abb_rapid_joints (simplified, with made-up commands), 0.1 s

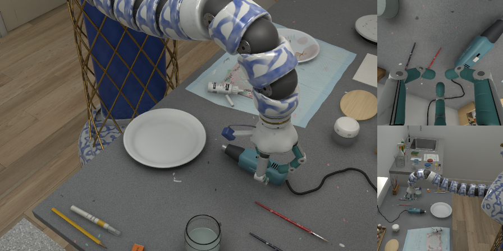R joints -27 27 -3 8 1 -35 -101, 838 278 113, 8 10 -99, -71 70 2, 22, tips 0 -19 133, 17 9 133, -16 10 132. Torso joints 451. Camera 1344 3 782, -71 13 -70, 17 99 1
MoveAbsJ [-27.0,26.8,-3.4,8.0,1.2,-35.3,-101.4], v10, fine, tool0;
g_MoveTo 21.9;
Set_thumb [0.0,-18.9,132.7];
Set_index [16.5,9.3,132.7];
Set_middle [-16.2,9.7,132.2];
Set_torso [451.1];

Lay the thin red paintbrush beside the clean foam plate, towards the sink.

MoveAbsJ [-26.8,26.8,-3.6,8.1,1.1,-35.4,-101.3], v150, fine, tool0;
g_MoveTo 22.2;
Set_thumb [0.0,-19.0,132.9];
Set_index [16.2,9.3,132.3];
Set_middle [-16.2,9.3,132.3];
Set_torso [426.8];
